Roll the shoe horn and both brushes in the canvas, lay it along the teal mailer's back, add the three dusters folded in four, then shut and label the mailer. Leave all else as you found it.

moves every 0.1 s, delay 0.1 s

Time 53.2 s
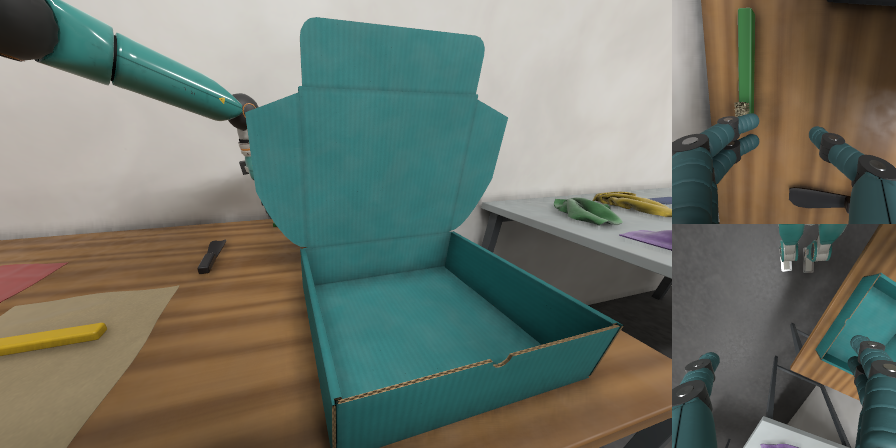C522 R571481240499600499432500574126t500425646i512574647m488574647e605450180 L459550396512598519520516403049t500534646i512468646m488467646e410471328 E546522

L467500490500495500500 B507501478
L468500489499496500500 B507501478
L471500490499496500500 B506500479
L472500490500496500500 B505500481
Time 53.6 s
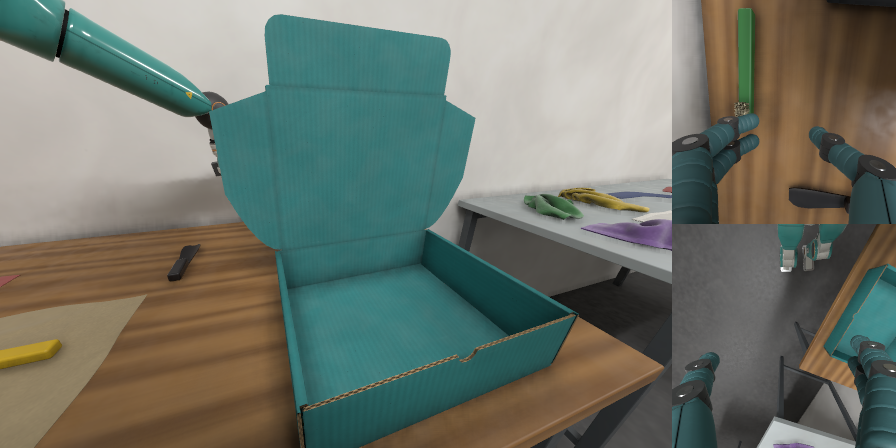C522 R567475241499600499431500572126t500425646i512574647m488574647e603445183 L440545391510598519527516405049t500534646i512468646m488467646e398461320 E546522

L474500490500497500500 B505501482
L477500490500497500500 B504501484
L481501492500497500500 B504501487
L486500494500498500500 B503501490
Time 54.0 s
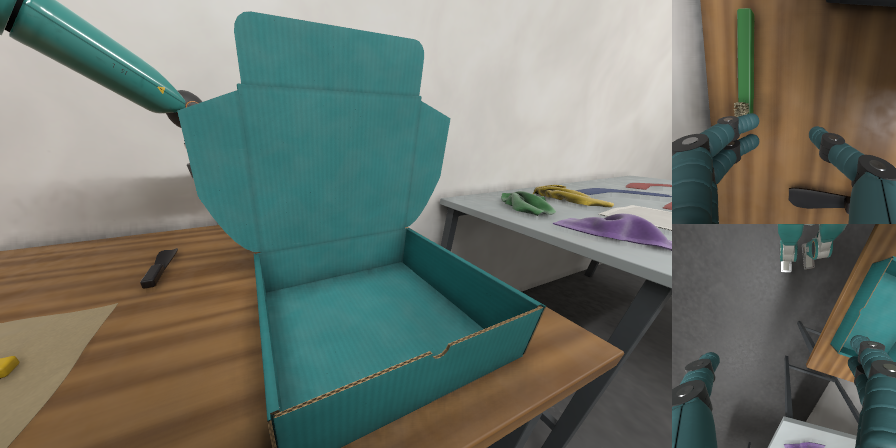C523 R569478241499600499430500572126t500425646i512574647m488574647e604447183 L430548386509597520533516407049t500534646i512468646m488467646e395456315 E546522

L490499496 B502500492
L493500497499499500500 B501500495
L496500498
hold
